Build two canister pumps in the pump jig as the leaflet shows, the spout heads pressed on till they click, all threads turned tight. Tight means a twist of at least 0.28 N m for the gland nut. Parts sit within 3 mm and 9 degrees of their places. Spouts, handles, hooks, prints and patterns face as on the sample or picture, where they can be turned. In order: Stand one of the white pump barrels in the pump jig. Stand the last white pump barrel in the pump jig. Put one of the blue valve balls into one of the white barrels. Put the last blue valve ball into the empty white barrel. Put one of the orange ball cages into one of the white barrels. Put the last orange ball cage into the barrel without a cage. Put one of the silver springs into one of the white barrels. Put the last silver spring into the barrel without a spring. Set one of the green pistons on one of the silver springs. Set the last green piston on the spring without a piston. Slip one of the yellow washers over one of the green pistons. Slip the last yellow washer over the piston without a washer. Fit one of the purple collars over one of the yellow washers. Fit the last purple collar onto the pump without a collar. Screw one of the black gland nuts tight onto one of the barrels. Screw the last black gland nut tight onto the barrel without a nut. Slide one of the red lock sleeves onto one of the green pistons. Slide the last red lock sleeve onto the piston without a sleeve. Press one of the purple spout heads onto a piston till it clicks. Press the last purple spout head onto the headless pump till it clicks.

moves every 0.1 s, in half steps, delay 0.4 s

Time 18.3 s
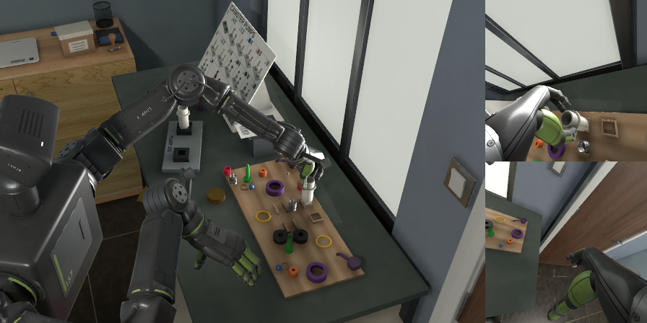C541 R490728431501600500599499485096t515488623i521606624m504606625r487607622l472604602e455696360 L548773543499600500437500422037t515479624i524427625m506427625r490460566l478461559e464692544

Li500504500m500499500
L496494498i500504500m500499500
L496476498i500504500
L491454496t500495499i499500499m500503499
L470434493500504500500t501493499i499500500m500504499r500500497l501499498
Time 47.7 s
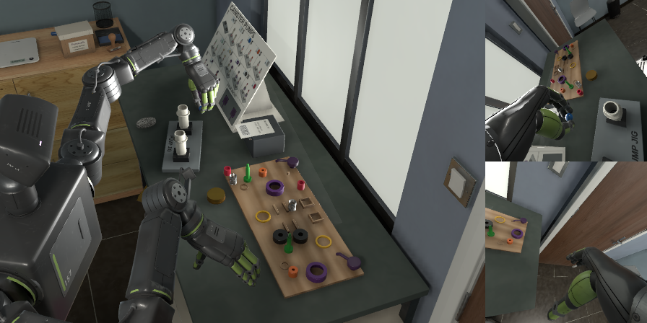C541 R490728431501600500599499485096t515488623i521606624m504606625r487607622l472604602e455696359 L468754611500600499431500572011t515466625i524439625m507440625r490459561l479460555e402715580

L465530543502472499500
L476530526503482501500
L487518510501490502500
hold
hold
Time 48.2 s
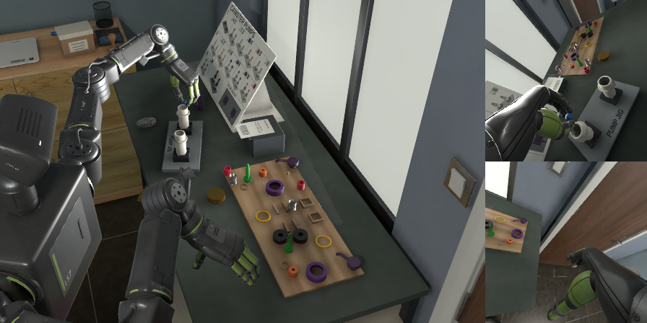C541 R490728431501600500599499485096t515488623i521606624m504606625r487607622l472604602e455697359 L454761628500600499410501544011t515466625i524439625m507440625r490459561l479460555e395715579

hold
L500500500
L500504500502502499500t500496499m500502500
Lt500499500i500501500m500501500
Lt500501500i500499500m500499500
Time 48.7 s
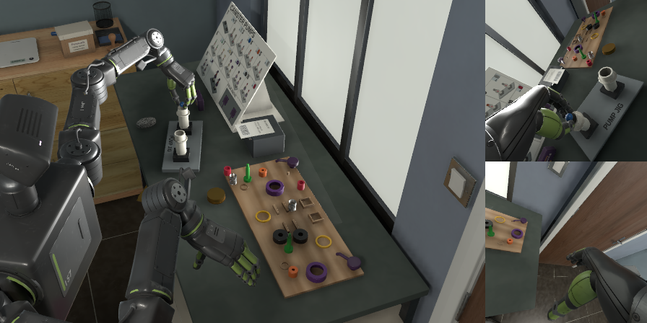C541 R490728431501600500599499485096t515488623i521606624m504606625r487607622l472604602e455697359 L452765630500600499408500538011t515466625i524439625m507440625r490459561l479460555e393716579

Lt500503500i500497500m500497500
Lt500505500i500494500m500495500
L499498498t500506500m500495500r500500502l500500502
Lt500504500i500499500
Li500501500
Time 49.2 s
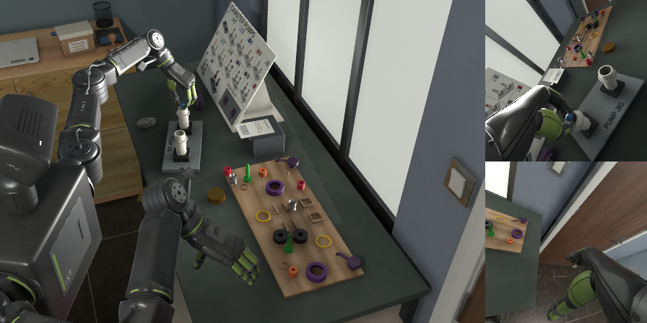C541 R490728431501600500599499485096t515488623i521606624m504606625r487607622l472604602e455696359 L452766631500600500408500539013t515467625i524438625m507440626r490459561l479460555e394717579

L501494494t500504500i500496500m500495500r500500502l500500502
L509478488t500505500m500495500
L521466477r499500502
L546472456500502500500i500498500l500501501
L566486436500504500500r500501501
